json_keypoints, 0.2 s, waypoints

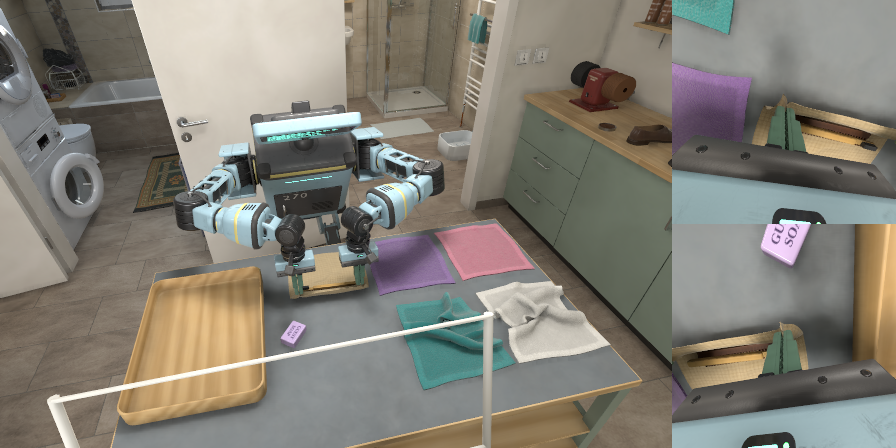R 558 -97 55, 13 -1 -99, 0 -100 1, 2. L 560 91 53, 12 0 -99, -1 -100 0, 1. Base. Camera 1389 -112 910, -79 13 -60, 20 98 -4
{"right": {"points": [543.1, -96.4, 174.2, 558.2, -86.3, 55.1, 558.3, -108.0, 55.2]}, "left": {"points": [545.8, 91.3, 172.4, 560.2, 80.7, 53.2, 560.4, 102.1, 53.3]}, "base": [0.0, 0.0, 0.000]}

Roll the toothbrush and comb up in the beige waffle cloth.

{"right": {"points": [522.6, -96.4, 174.0, 549.1, -87.1, 56.9, 549.1, -107.1, 57.0]}, "left": {"points": [525.4, 90.3, 172.3, 551.1, 80.4, 55.0, 551.3, 100.4, 55.1]}, "base": [0.1, -0.1, 0.000]}
